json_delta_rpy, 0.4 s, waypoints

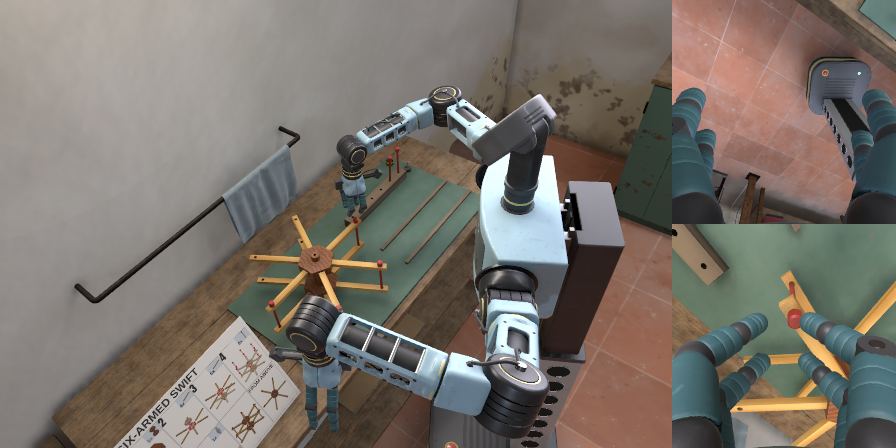R 480 -289 231, 7 3 -100, -46 89 0, 23, tips 18 -20 131, 19 19 131, -19 20 131, -19 -19 131. L 390 419 482, 0 0 -100, 0 -100 0, 112, tips 19 66 131, 19 -66 131, -19 -66 131, -19 66 131. Base. Camera 199 839 1404, 20 -65 -73, -98 -17 -11

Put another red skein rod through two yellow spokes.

{"right": {"position": {"x": 12.9, "y": 16.3, "z": -5.0}, "rotation": {"roll": -0.2, "pitch": 0.3, "yaw": -10.7}, "thumb": {"thumb_x": 0.0, "thumb_y": 0.1, "thumb_z": 0.0}, "index": {"index_x": 0.0, "index_y": -0.3, "index_z": 0.3}, "middle": {"middle_x": 0.0, "middle_y": -0.2, "middle_z": 0.2}, "ring": {"ring_x": 0.0, "ring_y": 0.2, "ring_z": 0.3}}}
